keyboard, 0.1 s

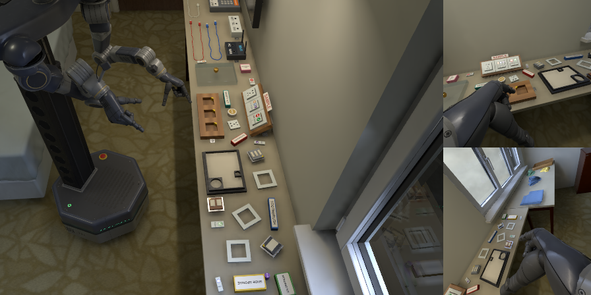R -231 947 920, 76 59 27, 17 22 -96, 72, tips 15 -12 123, 16 105 124, 6 44 74, -10 40 66, -21 39 60. L -133 1174 1230, 11 87 -49, -98 1 -21, 72, tips 15 12 123, 15 -106 124, 6 -44 74, -10 -40 66, -21 -39 60. Base. Camera 1327, 4 77 64, 100 -6 0

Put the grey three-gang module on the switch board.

R> w2 x1 L> w1 x1 B 3 -3 0.2
